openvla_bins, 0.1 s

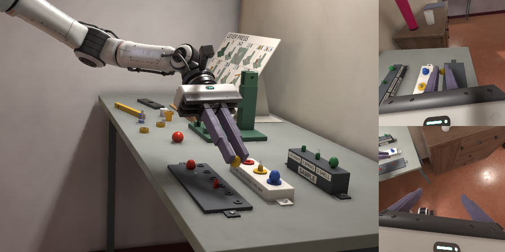R -236 -109 418, 38 91 18, -18 26 -95, 128. L 86 53 858, 34 75 -57, -89 6 -46, 19. Base. Camera 325, 6 -97 -24

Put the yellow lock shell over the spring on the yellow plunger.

128 128 128 128 128 128 255 133 126 133 129 115 125 28 128 128 128
